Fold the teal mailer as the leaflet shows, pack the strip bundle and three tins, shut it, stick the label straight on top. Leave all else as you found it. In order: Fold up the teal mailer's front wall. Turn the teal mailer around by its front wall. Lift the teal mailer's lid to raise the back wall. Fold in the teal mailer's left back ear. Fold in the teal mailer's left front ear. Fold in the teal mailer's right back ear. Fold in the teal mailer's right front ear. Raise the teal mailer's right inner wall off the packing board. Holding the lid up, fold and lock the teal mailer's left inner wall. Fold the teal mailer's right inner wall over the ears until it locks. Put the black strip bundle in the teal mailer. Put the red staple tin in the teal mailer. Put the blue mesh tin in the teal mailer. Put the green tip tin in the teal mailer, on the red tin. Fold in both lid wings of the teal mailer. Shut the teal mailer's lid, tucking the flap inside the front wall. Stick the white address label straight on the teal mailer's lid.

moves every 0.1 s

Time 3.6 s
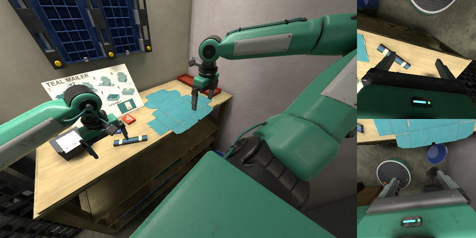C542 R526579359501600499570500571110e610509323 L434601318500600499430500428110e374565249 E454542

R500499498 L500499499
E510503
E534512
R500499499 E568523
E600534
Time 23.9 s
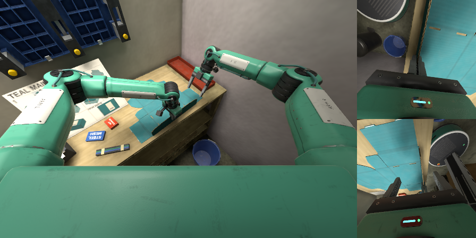C558 R526633379463587467567501426090e601570324 L490652346499600500433499574002e403572327 E500557

R542500467
R534500472
R524500481e522496486
R514500489
R506500495
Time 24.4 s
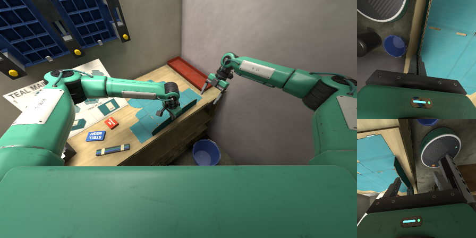C558 R542634367463586466568501426090e619569314 L490653346499600500433499574002e403572327 E500557

R501500497
hold
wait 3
R499499500
R498500500
hold
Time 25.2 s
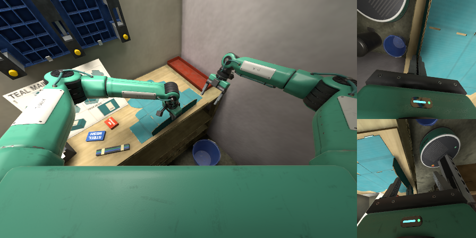C558 R542634367463586466568500426090e620569313 L490653346499600500433499574002e403572327 E500557

hold
hold
R502499496 L503499497500499499500
R504499493 L508497495
R508499487 L515496491500498499500
R512498481 L520497487500497500500
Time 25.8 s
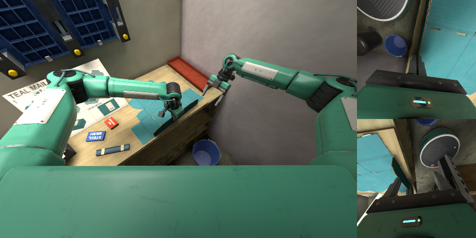C558 R544634364463586466568500426090e623569311 L494652344499600500431500573002e405573327 E500557

R518499475 L527499482500496500500
R521499470 L533499478500494499500
R523499467 L535499477500490499500
R524499466 L534499479500485499500
R524500465 L530500487500480499500
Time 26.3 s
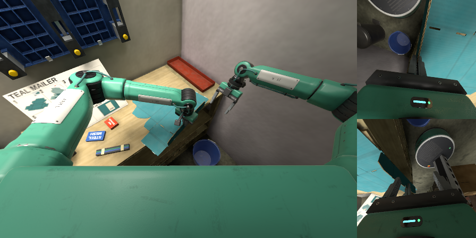C558 R555634348463586466568500426090e636568298 L511652334499600500420499560002e420576330 E500557

R524499466 L524499497500477499500
R524499466 L519499508500475499500
R523499466e520493471 L516500516500475499500
R521500464500501500500e520492468 L513500523500475500500
R517501463501501501500 L512499527500477500500
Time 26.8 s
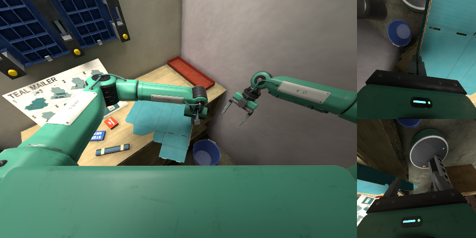C558 R568634330462587467567501426090e648565280 L521651339499600499402499518002e430580331 E500557

R510504461503502502500 L511498530501478499500
R501506461504503503510 L511499531501479499500
R488509464505504505500 L510499532500479500500
R476511470506506506500 L511499533501479500500
R468512477507506507500 L510500534501480499500
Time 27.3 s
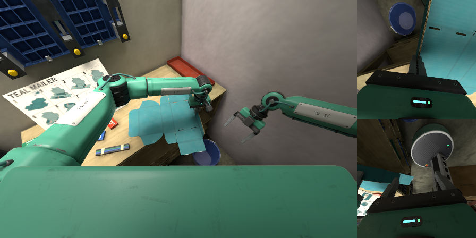C558 R566638311454586477561512422100e656564263 L528651357499600499403499477002e440580331 E500557

R465512483508506507500 L509499534501480499500
R462513485507506506500 L507499534501479500500
R462512487507505506500e495509511 L506499532501479500500
R462511488507505507500 L505499533501479499500
R465510489507505506500 L502499532501479499500
